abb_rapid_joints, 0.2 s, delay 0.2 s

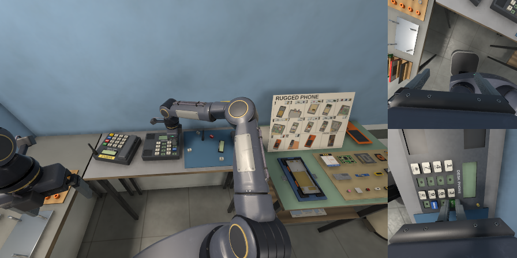R joints 11 62 40 70 -58 73 -33, 586 -122 51, 0 0 -100, 95 -31 0, 14. L joints -31 -10 -13 112 -21 85 21, 300 232 290, 0 0 -100, 0 -100 0, 110. Torso joints 538. Base. Camera 48 -28 703, 65 -25 -72, -35 -94 0
T_ROB_R: MoveAbsJ [11.4,62.2,40.0,70.5,-58.1,72.9,-32.6], vmax, fine, tool0;
T_ROB_R: g_MoveTo 13.8;
T_ROB_L: MoveAbsJ [-30.9,-10.3,-13.1,112.0,-21.5,84.9,21.3], vmax, fine, tool0;
T_ROB_L: g_MoveTo 110.0;
Set_torso [538.2];
Set_base [0.0,0.0,0.0];

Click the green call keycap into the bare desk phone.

T_ROB_R: MoveAbsJ [11.3,62.2,40.0,70.3,-58.1,73.1,-32.6], vmax, fine, tool0;
T_ROB_R: g_MoveTo 29.2;
T_ROB_L: MoveAbsJ [-30.9,-10.3,-13.1,112.1,-21.5,84.9,21.3], vmax, fine, tool0;
Set_base [0.1,0.0,0.0];
